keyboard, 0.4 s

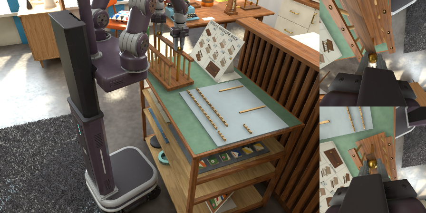R 107 648 1378, -1 100 0, -94 -1 -33, 27. L -10 647 1607, 0 100 0, -100 0 5, 27. Base. Camera 908, 0 62 79, 100 1 0

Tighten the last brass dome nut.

R> z13 L> z13
